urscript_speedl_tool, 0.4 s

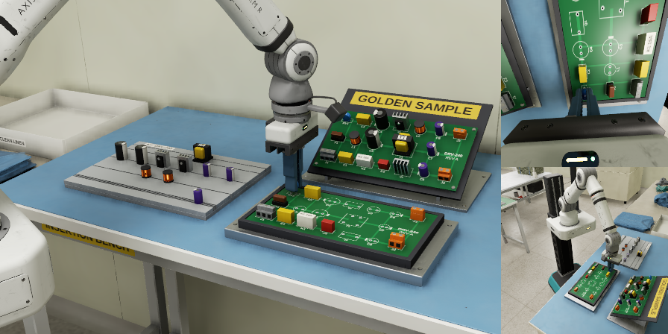R 52 499 1107, -1 100 -1, -51 -1 -86, 7. Base. Camera 553, -2 39 92, 100 5 0

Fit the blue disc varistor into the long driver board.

speedl(in_tool([-0.002, 0.002, 0.009, 0.00, 0.00, 0.00]), a=5)
rq_move(255)
set_base([0.000, 0.000, 0.000])
